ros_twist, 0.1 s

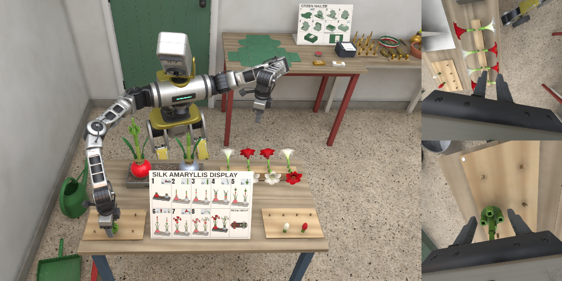R 545 -437 53, 0 0 -100, -95 30 0, 68. L 376 272 330, 0 0 -100, -79 61 0, 20. Base. Camera 1375 -330 1254, -68 26 -68, 33 94 3

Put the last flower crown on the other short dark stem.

right_twist: {linear: {x: 0.000, y: 0.000, z: -0.025}, angular: {x: 0.00, y: 0.00, z: 0.00}}
right_gripper: {position: 0.068}
left_twist: {linear: {x: 0.000, y: 0.000, z: 0.000}, angular: {x: 0.00, y: 0.00, z: 0.00}}
left_gripper: {position: 0.020}
cmd_vel: {linear: {x: 0.000, y: 0.000}, angular: {z: 0.00}}
